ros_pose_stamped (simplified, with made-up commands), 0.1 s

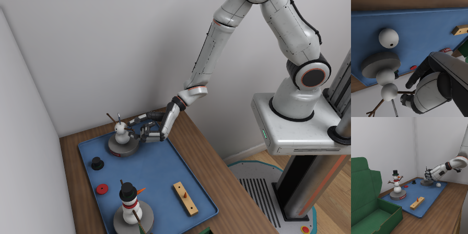R 689 59 132, 100 7 -5, -9 71 -70, 7, tips 21 46 177, 22 86 178, 9 62 105, -14 57 93, -30 56 85. Base. Camera 544 743 814, -2 -74 -67, -100 2 1
pose: {position: {x: 0.6888, y: 0.0591, z: 0.1324}, orientation: {x: -0.297, y: 0.660, z: -0.236, w: 0.648}}
gripper: {position: 0.0065}
thumb: {thumb_x: 0.0214, thumb_y: 0.0465, thumb_z: 0.1766}
index: {index_x: 0.0221, index_y: 0.0862, index_z: 0.1780}
middle: {middle_x: 0.0093, middle_y: 0.0624, middle_z: 0.1050}
ring: {ring_x: -0.0138, ring_y: 0.0571, ring_z: 0.0932}
little: {little_x: -0.0301, little_y: 0.0557, little_z: 0.0845}
base: {forward: 0.0000, left: 0.0000, turn_left: 0.000}

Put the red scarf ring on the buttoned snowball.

pose: {position: {x: 0.6606, y: 0.0570, z: 0.1335}, orientation: {x: -0.297, y: 0.660, z: -0.236, w: 0.648}}
thumb: {thumb_x: 0.0212, thumb_y: 0.0463, thumb_z: 0.1767}
index: {index_x: 0.0224, index_y: 0.0866, index_z: 0.1780}
middle: {middle_x: 0.0092, middle_y: 0.0624, middle_z: 0.1052}
ring: {ring_x: -0.0138, ring_y: 0.0571, ring_z: 0.0934}
little: {little_x: -0.0298, little_y: 0.0558, little_z: 0.0846}
base: {forward: -0.0001, left: 0.0001, turn_left: 0.000}
